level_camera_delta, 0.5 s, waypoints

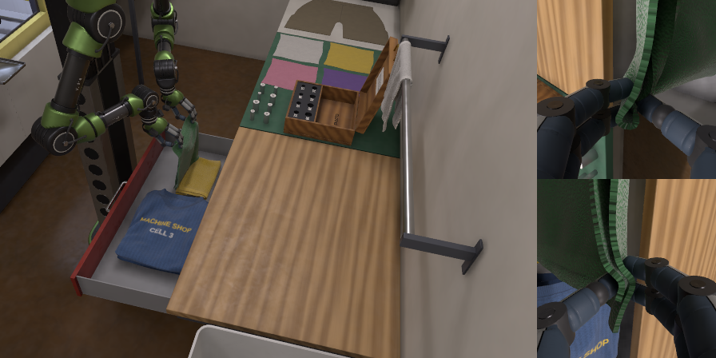R -244 1200 1339, 70 72 1, 72 -70 1, 0, tips 0 -10 146, 12 5 147, -12 4 147. L -210 1200 1495, 67 72 -19, -69 70 20, 0, tips 0 15 145, 12 -3 145, -12 -2 146. Base. Camera 2128, 6 71 70, 100 -9 0

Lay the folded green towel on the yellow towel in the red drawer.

R591607480500500517500t500527484i500479489m500479489 L590606480505500516499t500476488i500517491m500520489 B500500500
